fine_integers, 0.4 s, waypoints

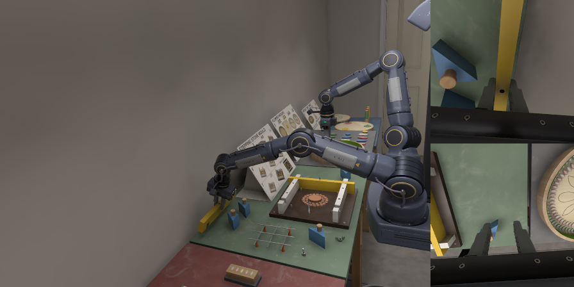R 392 -330 1017, 0 0 -100, -1 -100 0, 36. L 742 252 899, 30 -14 -94, 95 0 31, 20. Base. Camera 100 1275 1564, 49 -82 -30, -87 -48 -13
39171,-33017,101714,31415,-106,-18,3574,74173,25216,89855,20154,19674,1718,1973,0,0,0

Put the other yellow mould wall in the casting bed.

39125,-33096,101765,31405,-122,12,3574,68240,22905,96675,23232,17354,1731,32,28,-7,2
